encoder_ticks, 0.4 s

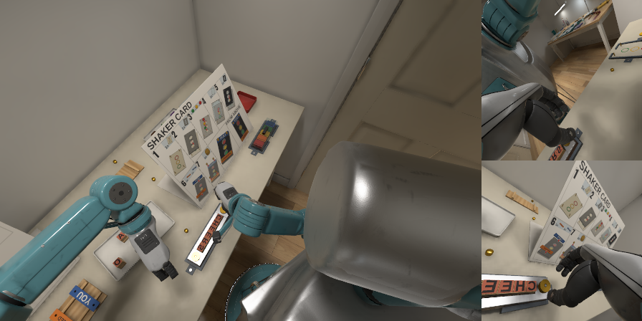R joints 29 -8 -58 120 -30 -115 49, 395 22 875, 9 -2 -100, 99 -13 9, 38, tips 15 20 125, 24 73 125, 6 73 125. L joints 103 54 -99 115 126 -99 -108, 325 243 943, -5 3 -100, 98 18 -5, 34, tips 15 -22 124, 24 -71 125, 6 -71 125. Torso joints 257. Base. Camera 167 146 1528, 43 -33 -84, -55 -83 4
2374,1956,1390,3411,1711,735,2604,38,15,20,125,24,73,125,6,73,125,3224,2664,922,3358,3484,926,825,34,15,-22,124,24,-71,125,6,-71,125,257,0,0,2048

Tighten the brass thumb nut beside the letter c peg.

2389,2007,1437,3558,1704,741,2559,50,15,15,125,24,79,125,6,79,125,3225,2664,922,3358,3485,926,825,34,15,-22,124,24,-71,125,6,-72,125,257,0,0,2048
